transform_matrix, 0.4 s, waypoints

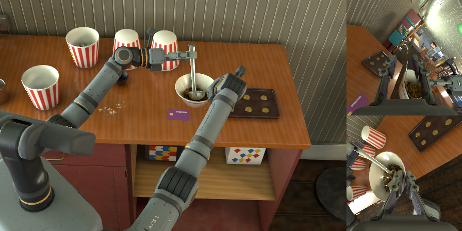R 731 91 1138, 37 51 -78, 19 -86 -47, 6. L 777 248 1185, 82 -56 -7, -35 -60 72, 40. Camera -90 -485 2125, 50 45 -74, 71 -70 4
right matrix: 0.908 0.193 0.371 0.731 -0.027 -0.859 0.511 0.091 0.417 -0.474 -0.775 1.138; gripper: 0.006
left matrix: 0.446 -0.348 0.825 0.777 0.571 -0.599 -0.561 0.248 0.690 0.721 -0.069 1.185; gripper: 0.040

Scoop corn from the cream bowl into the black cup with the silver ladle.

right matrix: 0.909 0.193 0.371 0.731 -0.031 -0.854 0.519 0.091 0.417 -0.483 -0.770 1.140; gripper: 0.000
left matrix: 0.446 -0.348 0.825 0.777 0.570 -0.600 -0.561 0.247 0.690 0.721 -0.069 1.185
